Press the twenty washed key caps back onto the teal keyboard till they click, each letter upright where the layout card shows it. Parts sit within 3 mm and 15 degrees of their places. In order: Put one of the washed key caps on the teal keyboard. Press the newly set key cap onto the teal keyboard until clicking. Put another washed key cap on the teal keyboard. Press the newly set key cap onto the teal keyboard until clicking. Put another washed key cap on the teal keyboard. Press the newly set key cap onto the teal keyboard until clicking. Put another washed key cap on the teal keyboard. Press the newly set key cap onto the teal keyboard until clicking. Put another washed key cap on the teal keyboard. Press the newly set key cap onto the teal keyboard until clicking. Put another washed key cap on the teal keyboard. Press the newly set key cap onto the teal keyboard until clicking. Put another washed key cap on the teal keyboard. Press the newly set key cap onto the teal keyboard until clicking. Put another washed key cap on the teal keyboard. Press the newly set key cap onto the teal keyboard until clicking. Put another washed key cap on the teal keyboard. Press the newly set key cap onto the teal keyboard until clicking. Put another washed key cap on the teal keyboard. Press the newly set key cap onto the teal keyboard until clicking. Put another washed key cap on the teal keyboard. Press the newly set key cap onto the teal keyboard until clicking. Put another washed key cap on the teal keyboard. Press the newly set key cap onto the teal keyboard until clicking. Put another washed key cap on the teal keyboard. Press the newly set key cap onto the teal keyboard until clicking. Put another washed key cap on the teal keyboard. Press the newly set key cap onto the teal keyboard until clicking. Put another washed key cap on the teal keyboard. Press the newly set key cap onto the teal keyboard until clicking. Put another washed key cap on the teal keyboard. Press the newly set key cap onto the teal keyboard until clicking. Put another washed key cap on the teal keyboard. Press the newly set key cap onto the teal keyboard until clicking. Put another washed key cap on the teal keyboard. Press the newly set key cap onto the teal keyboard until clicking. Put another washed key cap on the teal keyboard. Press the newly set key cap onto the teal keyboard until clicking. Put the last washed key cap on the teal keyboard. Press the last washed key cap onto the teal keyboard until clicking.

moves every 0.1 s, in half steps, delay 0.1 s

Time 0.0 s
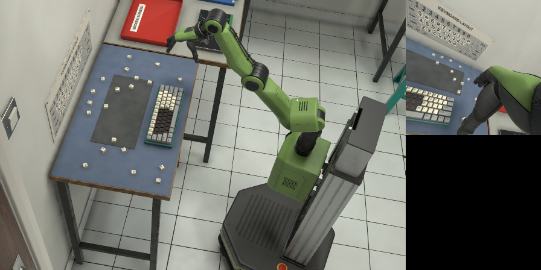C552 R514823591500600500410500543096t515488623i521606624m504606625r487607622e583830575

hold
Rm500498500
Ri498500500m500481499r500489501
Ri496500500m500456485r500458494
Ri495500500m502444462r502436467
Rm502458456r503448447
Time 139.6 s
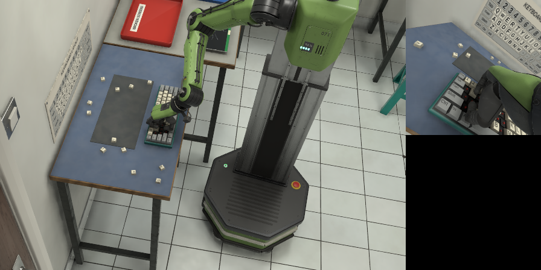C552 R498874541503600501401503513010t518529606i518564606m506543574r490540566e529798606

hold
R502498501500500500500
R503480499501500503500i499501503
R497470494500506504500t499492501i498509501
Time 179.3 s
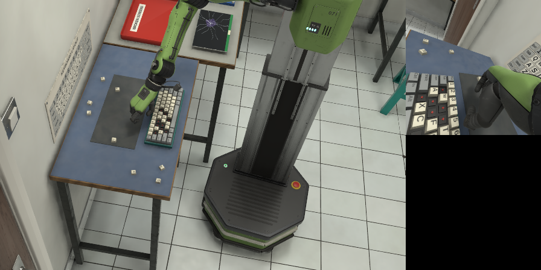C552 R477868546497600499425497433020t517522607i517572608m506543574r490541566e521769608

R455506466497538505500
R456508467500538504500
R457508465500538504500
R457510465499536502500
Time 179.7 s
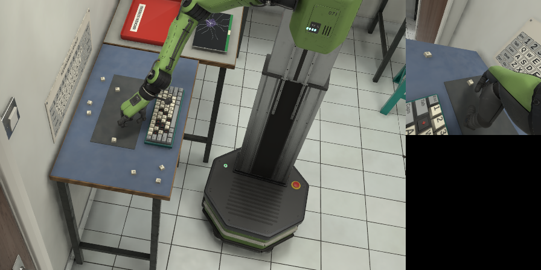C552 R469870540494600499412495453020t517522607i517572608m506543574r490541566e523775602

R457510465499536502500
R456510467500538500500
R456510467498538499500
R458512472499536497500
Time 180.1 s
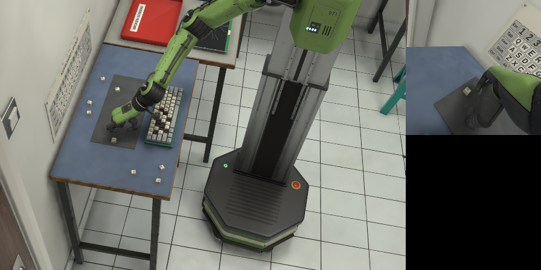C552 R459873532494600500402495483020t517522607i517572608m506543574r490541566e524785585

R461514479500536496500
R471516486500528496500
R481512492499520497500
R492506498499510497500
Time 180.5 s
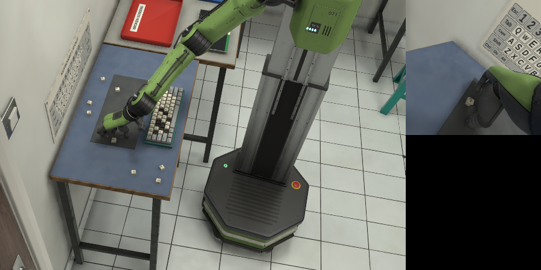C552 R453876528498600500400498503020t517522607i517572608m506543574r490541566e524788571

hold
hold
hold
hold
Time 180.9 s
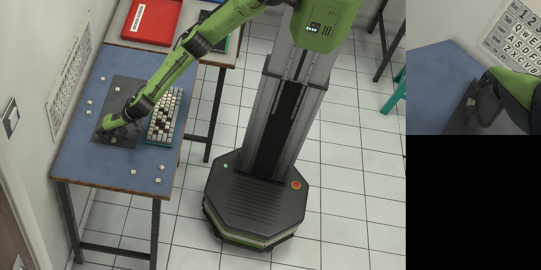C552 R453876528498600500400498505020t517522607i517572608m506543574r490541566e524788570

hold
R504504502t501505500i501495500
R505510503
R505514503499500497500i500495500
R503512499i500498500
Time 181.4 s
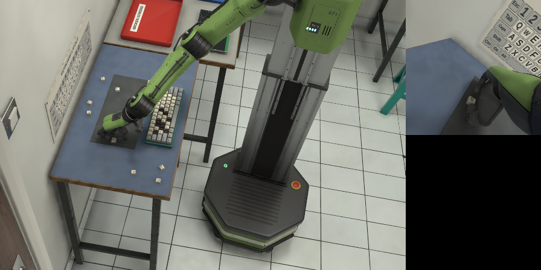C552 R454878529499600500400499505014t518526607i517567608m506543574r490541566e524788570

R501510498t500501500
R500508500t499498499i500499499
Rt500500499i501496499m500500499r500500499
R500500500500500500500t500501500i500499500m500500501r500500501
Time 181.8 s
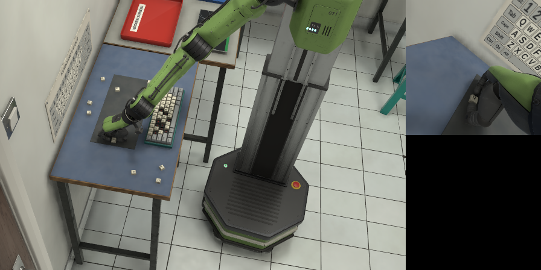C552 R454880529500600500400500505013t517527606i517566608m506543574r490541566e524788567

Rt500502500i500498500m500501500r500499500
Rt500502500i500497500m500500501r500500501
Rt500505500i501495500
Ri501495500
Rt500504500i501495500
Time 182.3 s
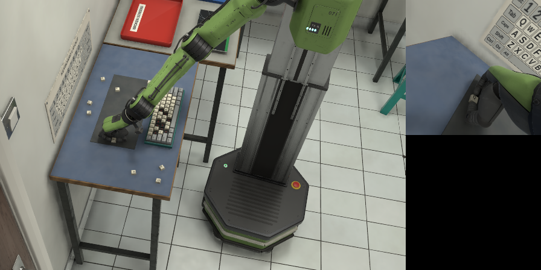C552 R454880529500600500400500505007t518530606i518561608m506543574r490540566e524788567

Rt500503500i500495500
Rt500499499i500499499
Rt500502498i500497498m500500498r500500497
R502502501t501503497i501496497m500500497
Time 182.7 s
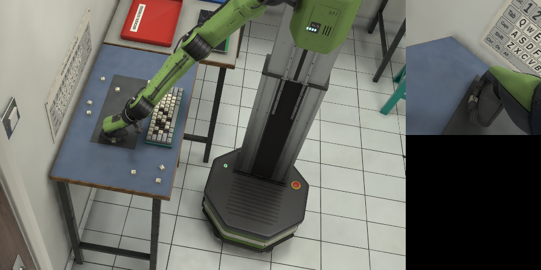C552 R454880529500600500400500505005t517531607i518559608m506543574r490540566e524788567

Rt501505498i501495498m500500497r500500497
Rm500500497r500500497
Rt500504498m500500497r500500497
Rm500500497r500500497
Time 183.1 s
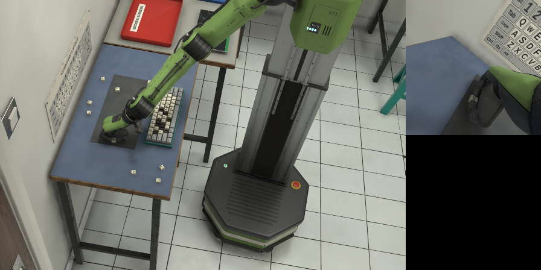C552 R454880529500600500400500505004t518532606i518559608m506543571r490541563e524788567

hold
R500492500i501494497m500500497r500501497
R500476500501500503500
R511462501500502504500
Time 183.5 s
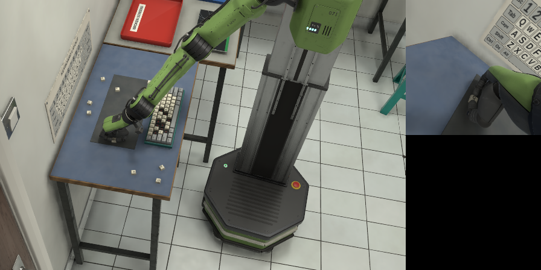C552 R454879529499600500400499505004t518532607i518559608m506543567r490541559e524788570

R534460505m500500497r500501498
R557458508502504501500
R577452513500504500500
R588446514500506500500t499504498m500501499r500501499
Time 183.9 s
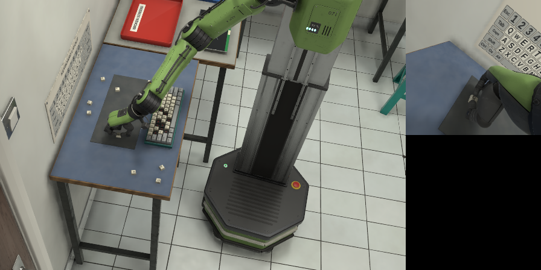C552 R460871530497600501400497506004t518532607i518559608m506543564r490542557e525787580

R593444517
R592444516501506498500
R592444519499506497500
R581452515
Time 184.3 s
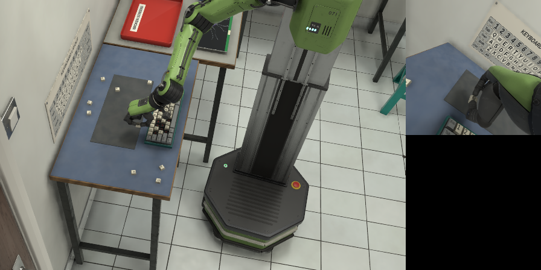C552 R481857534497600500401497511005t517532607i518559608m506544563r490543556e526780599

R561464513499502497500
R537480507
R517492502501502498500
hold
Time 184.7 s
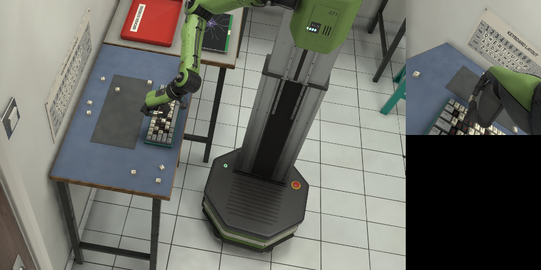C552 R491850536498600500401498512005t517532607i518559608m506544563r490543556e526777603

hold
hold
hold
hold
R501510498e500510500
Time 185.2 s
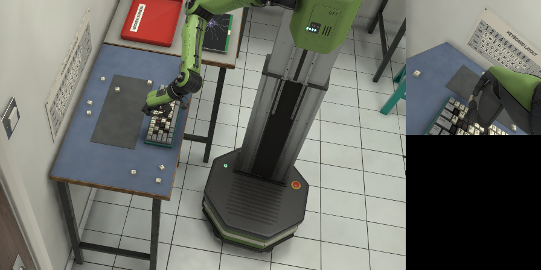C552 R492850536499600500401499513005t517532607i518559608m506544563r490543556e526778603

R501524498e500526500
R500540500e503540499
R500552500e504546497
R500556500e505550498
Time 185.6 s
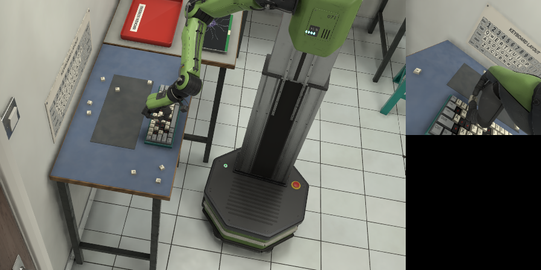C552 R492856536499600500401499513005t517532607i518559608m506544563r490543556e527785603

R503552499e503550499
R503546499e500546500
R501542498e499544502
R500534500e495540502
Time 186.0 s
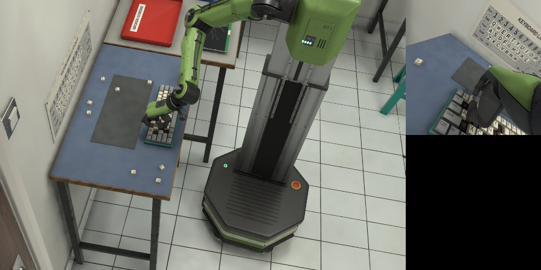C552 R492867536500600500401500513005t517532607i518559608m506544563r490543556e527795603

R500520500e496524503
hold
hold
hold
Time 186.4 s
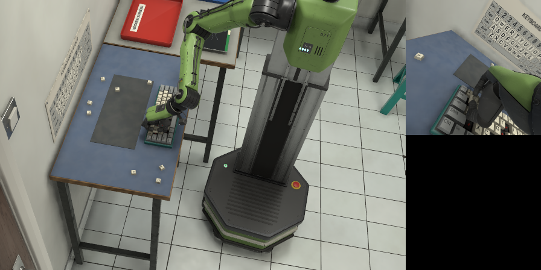C552 R492871536499600500401499513005t517532607i518559608m506544563r490543556e526798603

hold
R500504500500502500500
R500508500500504500500
R500510500501504498500
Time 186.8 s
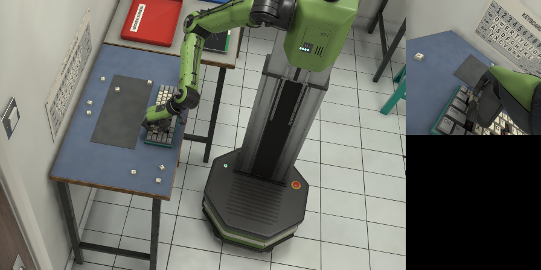C552 R492871536499600500401499513005t517532607i518559608m506544563r490543556e526798603

R500508500500504500500
R500506500
R500506500500502500500
hold
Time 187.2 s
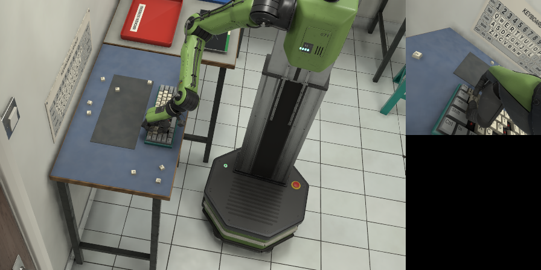C552 R492873536500600500401500516005t517532607i518559608m506544563r490543556e528800602

hold
hold
Rt500502499i500497499
Rt499500500i500499500
Rt500498500i500502500
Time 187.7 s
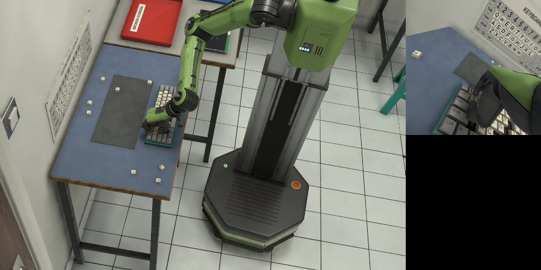C552 R492873536500600500401500517005t517532607i518559608m506544563r490543556e528800602

Rt500497500i500503500
Rt501496500i500504499
Rt500498500i499504500m500499504r500498504
Rm500500506r500499505
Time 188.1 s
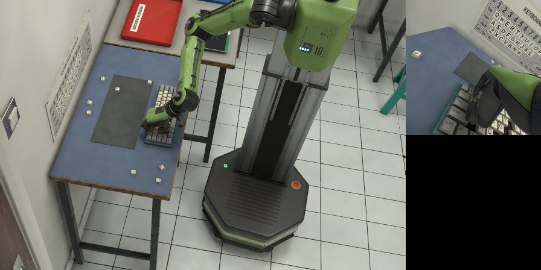C552 R492873536500600500401500517009t517529607i518562608m506544563r490543556e528800602

Rt500501500m500500506r500499506
R500498500m500500506r500499506
R500494500m500500505
R512492500500500500500r500499503
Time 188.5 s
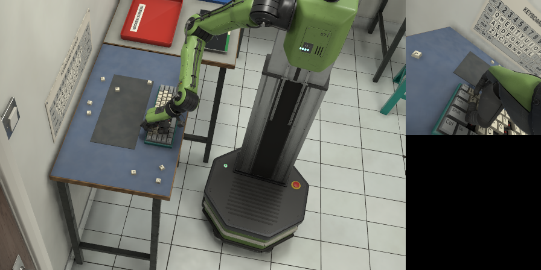C552 R492873536500600500401500516010t517529607i517565608m506544571r490541563e527800602

R530496500500500496500
R533500502m500500501r500500501
R520506502500500496500r500500501
R504508500
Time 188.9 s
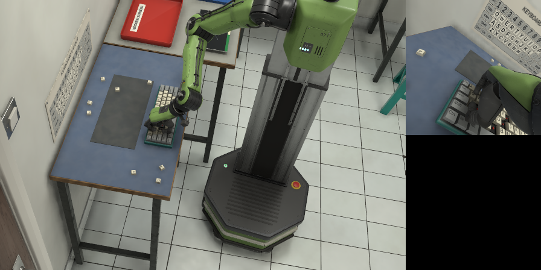C552 R496872536502600500401502517010t517529607i517565608m507544573r490540565e529801603

R499510497
R500510500
R500512500501500498500
R500512500
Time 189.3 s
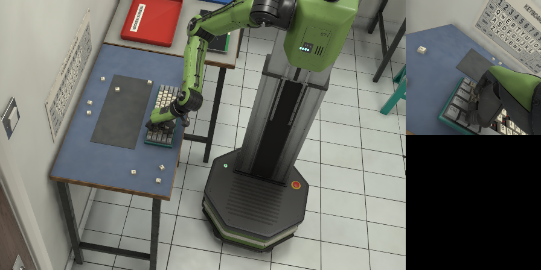C552 R497873536503600500401503517010t517529607i518564607m507544574r490540566e530801603

hold
hold
R503490499499500502500
R501472503500498504500t500495500i499506502
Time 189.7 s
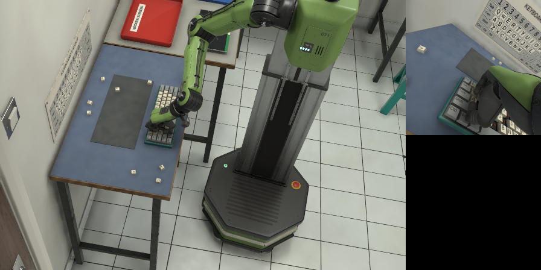C552 R497873536503600500401503517010t517529607i518564607m507544574r490540566e530801603

R482468524501496510500t499492500i499508500
R465476547500492512500i499506499
R452488563498488512500
R446496566499488511500t500499500
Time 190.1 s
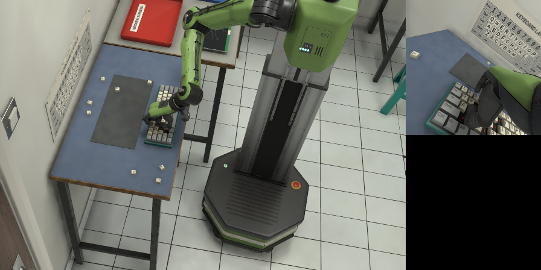C552 R493868541497600500401497514020t517523607i517571608m507544574r490540566e524793607

R442498564501490507500
R440498560502490505500
R441500559501490503500
R440504560503492499500
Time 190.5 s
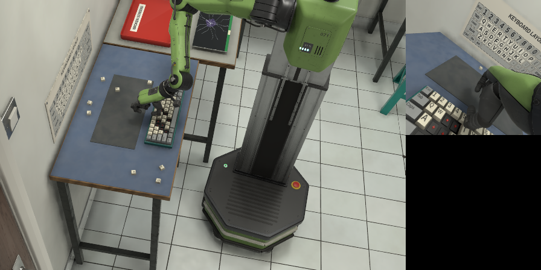C552 R481867555491600500401491505021t517522607i517572607m507544574r490540566e512774610

R433512568504492497500
R427518574506494494500
R426520580505494491500
R429518584503494490500
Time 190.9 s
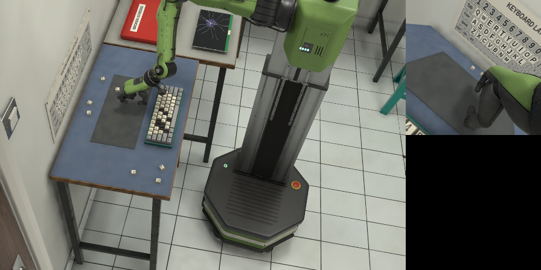C552 R467870568494600501400494499021t517522607i517572607m507544574r490540566e504761606

R435516585503492490500
R445516584502492492500
R463518567499494493500
R484520546497496496500
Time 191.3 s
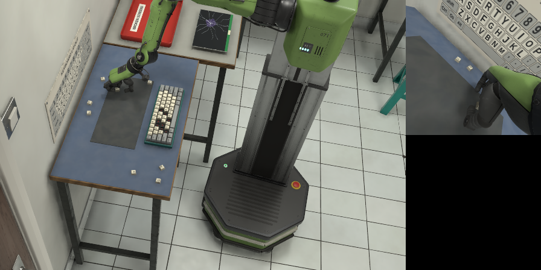C552 R452874588501600503400502493021t517522607i517572607m507544574r490540566e506762609

R496514523
hold
hold
R501500498500500500500
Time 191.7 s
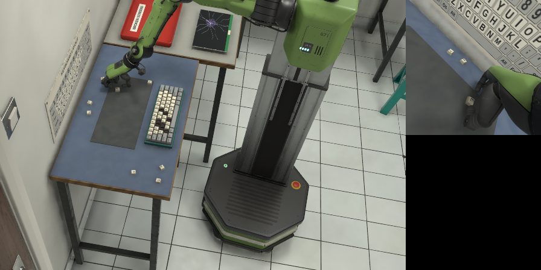C552 R451876593503600502400503492021t517522607i517572607m507544574r490540566e508765611

R500500500
R500502500t500505499i500495500
R500508500501500503500
R501512498
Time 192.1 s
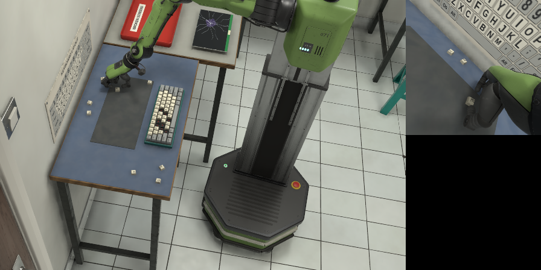C552 R451877593503600502400503492020t517523607i517571607m507544574r490540566e509765611

R501514498501498503500i500497500
R500512500t500501500
R502510501t500501500
R500506500t500499500i500498500
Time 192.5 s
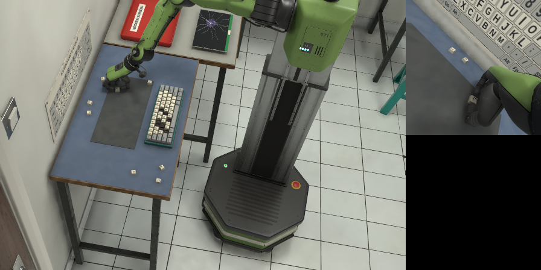C552 R451879593501600502400501491013t517527606i517566608m507544574r490540566e511770612

Rt501502499i501496498m500500497r500500497
Rt501501500i500501500m500500501r500499500
Ri500501501m500500501r500500501
Rt500504501i500497501
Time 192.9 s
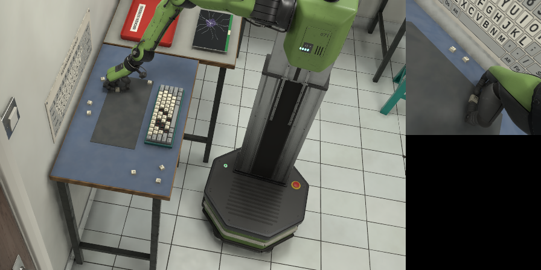C552 R451880593501600502400501491010t518529606i518564607m507544573r490540565e512771612

hold
Rt500504500i501495500
Rt500503500i501495500
Rt500503500i501495500
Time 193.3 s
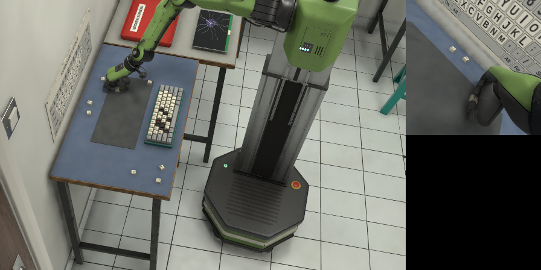C552 R451880593501600502400501491005t518532606i518560608m507544574r490540566e512771612

Rt500500499i500498499r500500499
Rt500502498i500497497m500500497r500500497
Rt500503497i500496496
Rt501505498i501495498m500500497r500500497
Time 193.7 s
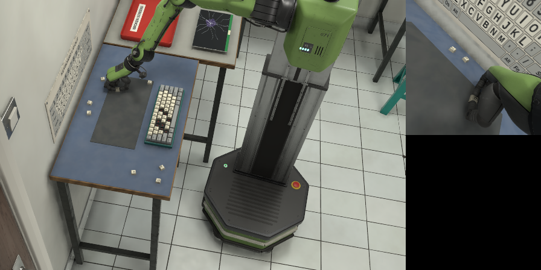C552 R451880593501600502400501491005t518532606i518559608m507544574r490540565e512771612

Ri501494498m500500497r500500497
Rt500504498m500500497r500500497
Rm500500497r500500497
hold
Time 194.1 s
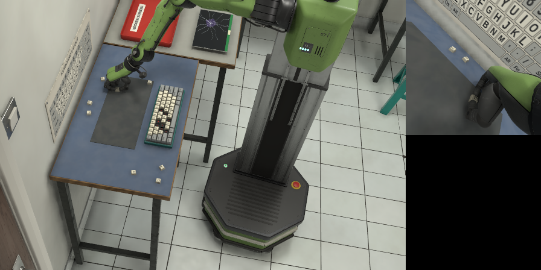C552 R451880593501600502400501491005t518532606i518560608m507544569r490540561e512771612

R500492500m500500497r500501497
R500476500502502496500
R499468490503496495500
R496470475504484493500m500500497r500501498
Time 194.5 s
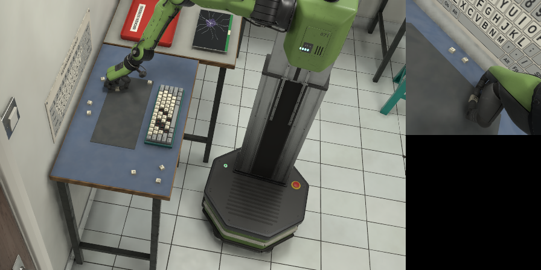C552 R451878593501600503400502491005t518532607i518560608m507544566r490541558e510768611

R498476458505474491500
R506484447505468491500
R519492440503464490500i501494497m500501499r500501499
R527498437501462489500
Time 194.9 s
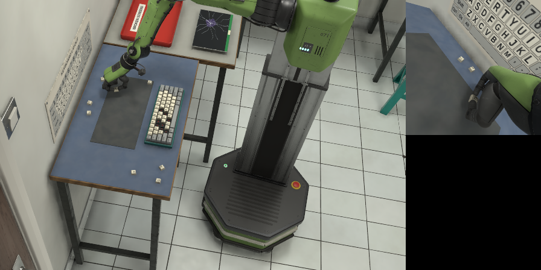C552 R452873583507600507404508472005t518532607i518560608m507544563r490542556e503759605

R534500439500462491500
R538502439498462492500
R542502441498462492500
R542500443498464492500
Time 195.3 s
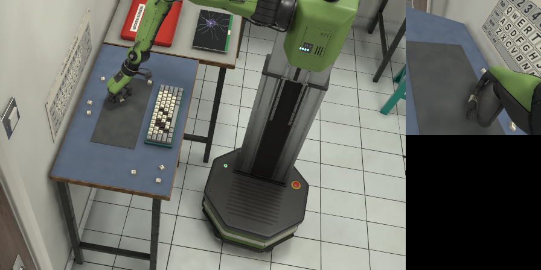C552 R459873571511599509417514447005t518532607i518560608m507545563r490543555e502758603

R544496444498464492500
R546494445497462494500
R546490445496462495500
R546488445496462495500
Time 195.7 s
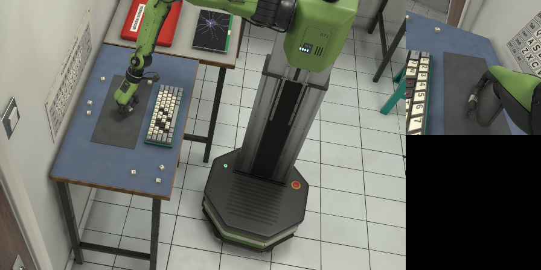C552 R469872559513599510435516426005t518532607i518560608m507545563r490543555e500757600

R547486448496462495500
R548486451496462495500
R550486454494462494500
R555488462493464496500
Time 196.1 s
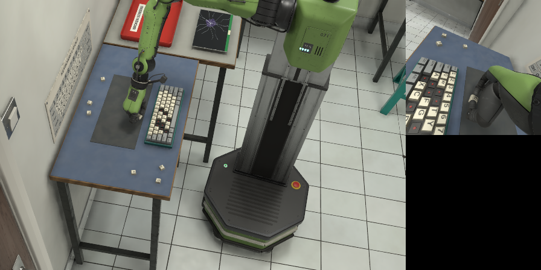C552 R478869548513599511459516410005t518532607i518560608m507545563r490543555e498755596

R558492473492464498500
R558500486492464502500
R550510500490470506500
R535516510491478509500
